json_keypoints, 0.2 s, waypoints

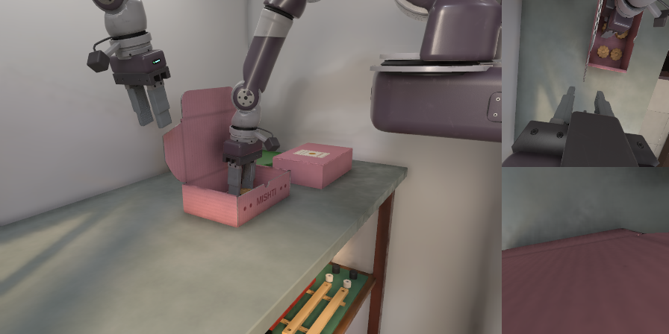R 477 0 23, 9 0 -100, 1 -100 0, 45. L 523 211 216, 0 -26 -97, -100 -2 0, 39. Base. Camera -18 678 318, 54 -79 -28, -83 -56 -1
{"right": {"points": [466.3, 0.5, 142.5, 476.8, 32.6, 22.9, 477.1, -32.1, 23.0]}, "left": {"points": [522.7, 242.5, 331.5, 493.2, 210.9, 215.6, 552.5, 211.9, 215.5]}, "base": [0.0, 0.0, 0.000]}

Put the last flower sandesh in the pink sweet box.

{"right": {"points": [466.1, 0.7, 141.6, 476.6, 39.5, 21.9, 476.9, -39.0, 22.2]}, "left": {"points": [522.4, 242.5, 331.7, 493.0, 210.9, 215.8, 552.3, 211.9, 215.7]}, "base": [0.0, 0.1, 0.000]}
